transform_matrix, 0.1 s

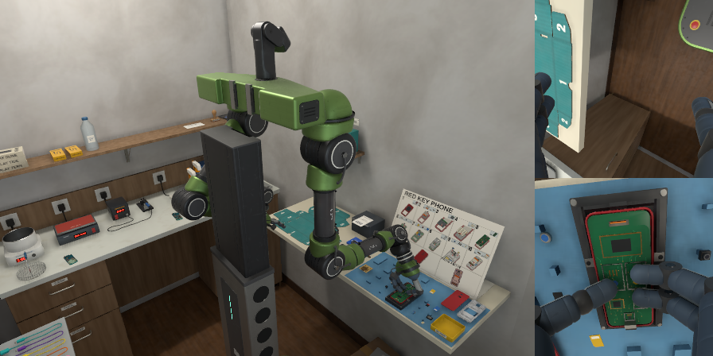R 415 -297 924, 0 -1 -100, -3 100 -1, 11, tips 0 -14 128, 12 14 130, -12 14 130. L 160 232 1010, 45 6 -89, -88 -13 -45, 126, tips 0 75 145, 12 -74 147, -12 -74 147. Base. Camera -585 -946 1931, 49 77 -41, 83 -55 -6
right matrix: -0.999 -0.034 0.002 0.415 -0.034 0.999 -0.011 -0.297 -0.002 -0.011 -1.000 0.924; gripper: 0.011; thumb: 0.000 -0.014 0.128; index: 0.012 0.014 0.130; middle: -0.012 0.014 0.130
left matrix: 0.141 -0.883 0.448 0.160 -0.990 -0.126 0.064 0.232 -0.001 -0.452 -0.892 1.010; gripper: 0.126; thumb: 0.000 0.075 0.145; index: 0.012 -0.074 0.147; middle: -0.012 -0.074 0.147
base: 0.000 0.000 0.000

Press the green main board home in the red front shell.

right matrix: -0.999 -0.034 0.003 0.416 -0.034 0.999 -0.011 -0.297 -0.002 -0.011 -1.000 0.916; thumb: 0.000 -0.015 0.129; index: 0.012 0.013 0.130; middle: -0.012 0.014 0.131
left matrix: 0.141 -0.884 0.447 0.160 -0.990 -0.125 0.066 0.232 -0.002 -0.451 -0.892 1.010
